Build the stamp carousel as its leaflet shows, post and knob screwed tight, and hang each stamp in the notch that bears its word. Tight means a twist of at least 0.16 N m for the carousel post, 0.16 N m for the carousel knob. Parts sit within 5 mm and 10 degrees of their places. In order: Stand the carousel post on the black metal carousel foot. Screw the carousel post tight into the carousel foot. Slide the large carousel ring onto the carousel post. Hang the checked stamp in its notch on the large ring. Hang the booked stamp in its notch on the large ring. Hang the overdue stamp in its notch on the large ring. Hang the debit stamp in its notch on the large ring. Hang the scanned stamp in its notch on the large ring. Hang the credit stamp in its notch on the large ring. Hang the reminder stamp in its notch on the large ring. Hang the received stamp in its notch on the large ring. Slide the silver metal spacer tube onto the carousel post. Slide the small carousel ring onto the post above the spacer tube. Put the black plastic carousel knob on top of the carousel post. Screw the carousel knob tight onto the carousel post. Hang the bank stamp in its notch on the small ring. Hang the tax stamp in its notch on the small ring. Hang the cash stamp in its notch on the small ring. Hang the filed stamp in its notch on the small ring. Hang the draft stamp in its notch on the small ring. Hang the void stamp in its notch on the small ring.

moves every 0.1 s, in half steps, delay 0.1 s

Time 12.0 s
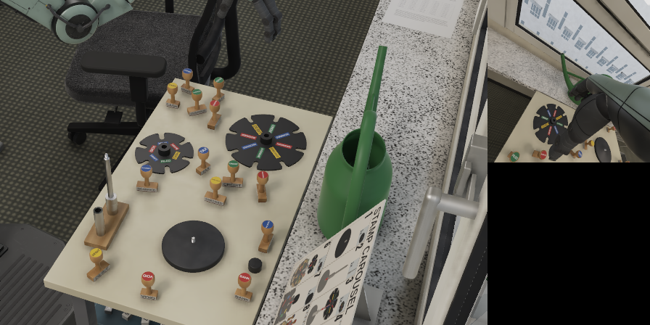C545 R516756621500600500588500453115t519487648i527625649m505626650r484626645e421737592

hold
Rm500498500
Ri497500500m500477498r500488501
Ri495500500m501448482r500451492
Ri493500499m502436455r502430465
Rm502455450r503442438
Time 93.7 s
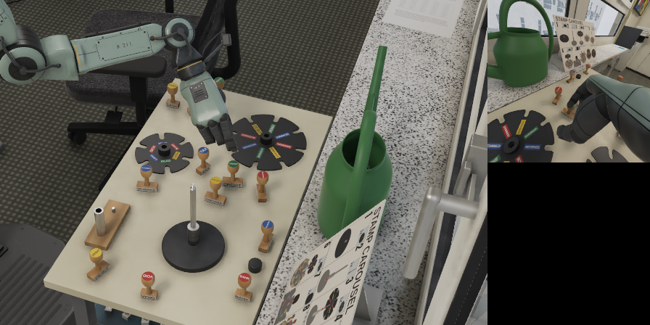C545 R512805580538592510527499404030t519522649i520590650m508553589r487549579e398748571

R573526575501444498500
R572534567502452497500
R560534553502468497500
R544532535503486500500
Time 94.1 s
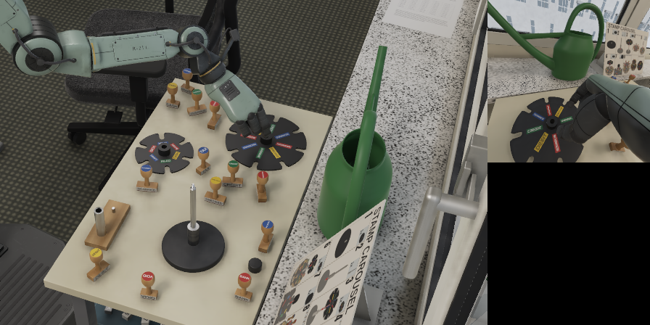C545 R527813595533592523558499419030t519522649i520590650m508553589r487549579e408743574

R525524517
R509518505501498498500
R500510500
hold
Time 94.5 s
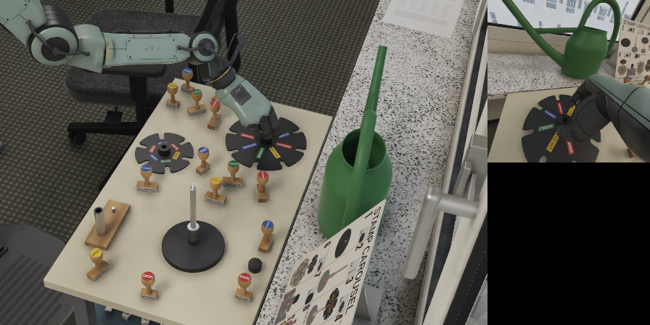C545 R530817598532591524560500420030t519522649i520590650m508553589r487549579e413740576

R501500498
hold
hold
hold
R500508500t500502500i499498500
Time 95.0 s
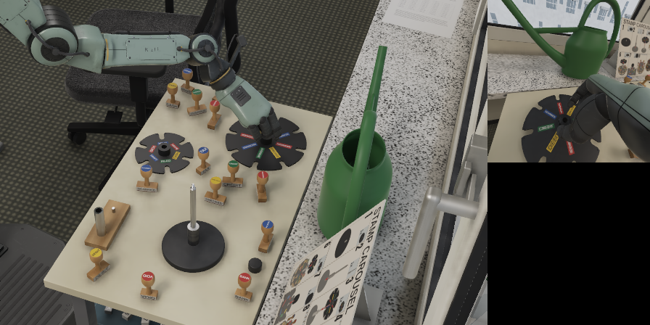C545 R530817598533591524560500420030t519522649i520590650m508553589r487549579e413740576

R502518501t500506500i500495500
R503526500t500509500i500491500
R500528500t500511500i501489500
R498522499500502500500t500511500i501489500
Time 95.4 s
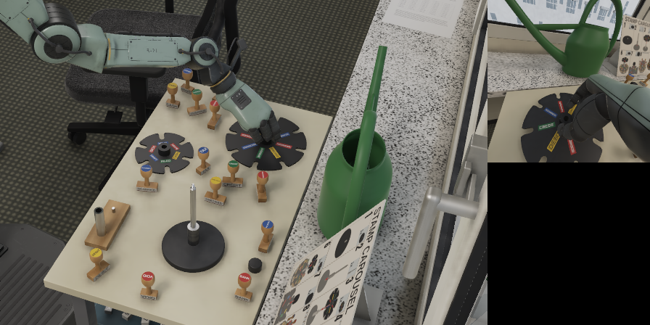C545 R530821598533591524560500420019t519529649i520584650m508553589r487549579e416738577

R500512500t500502499i500496499
R500506500t501504498i501495498m500500498r500500498
Rt501508497i501492497m500500496r500500496
hold
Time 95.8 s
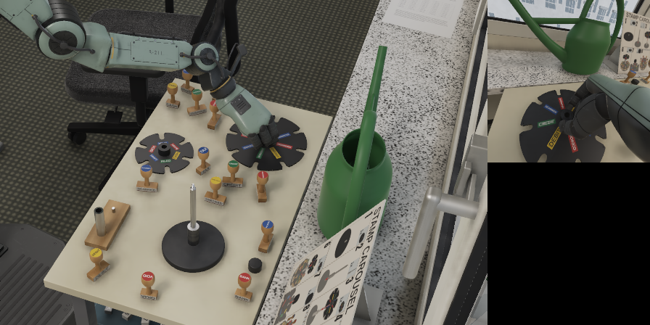C545 R530824598533591524559500420012t520534648i521578649m508553588r487549578e417737578

R498500499m500500496r500500497
R498490499m500500496r500500497
R500476497m500500496r500500497
R498456486i501492498m500500496r500501497
